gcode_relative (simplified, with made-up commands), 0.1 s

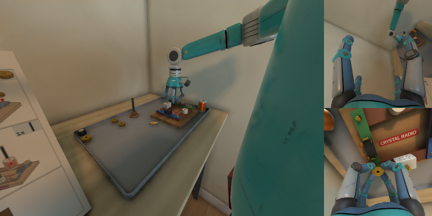R 425 -539 54, 1 0 -100, 89 45 1, 21, tips 0 -17 122, 17 0 122, 0 17 123, -17 0 123. L 339 -20 424, 28 -96 -7, -92 -25 -29, 126, tips 0 73 123, 73 0 123, 0 -73 123, -73 0 123. Base. Head -51 24. Camera 134 -72 252, 57 -71 -41, -78 -62 0

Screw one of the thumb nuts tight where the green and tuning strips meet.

T1 G91 G1 X0.0 Y0.0 Z0.0 A0.0 B0.0 C0.0 S25.4
T1 M100 (thumb) 0.0 -1.3 0.1
T1 M100 (index) 1.6 0.0 0.2
T1 M100 (middle) 0.0 1.5 0.3
T1 M100 (ring) -1.4 0.0 0.2
